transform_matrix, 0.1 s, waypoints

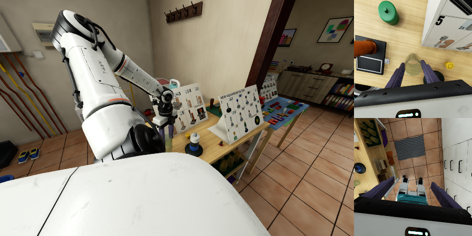R 371 41 373, 0 0 -100, 0 -100 0, 128. L 151 568 78, 0 0 -100, 76 65 0, 56. Base. Head 77 32. Camera 91 87 523, 20 82 -54, 97 -23 0
right matrix: 1.000 0.000 0.000 0.371 0.000 -1.000 0.000 0.041 0.000 0.000 -1.000 0.373; gripper: 0.128
left matrix: -0.649 0.760 -0.002 0.151 0.760 0.649 0.004 0.568 0.004 0.001 -1.000 0.078; gripper: 0.056
base: 0.000 0.000 0.000
head: 1.336 0.564

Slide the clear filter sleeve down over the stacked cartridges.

right matrix: 1.000 0.000 0.001 0.371 0.000 -1.000 0.000 0.041 0.001 0.000 -1.000 0.373
left matrix: -0.644 0.765 0.004 0.152 0.765 0.644 0.001 0.568 -0.002 0.004 -1.000 0.107; gripper: 0.051
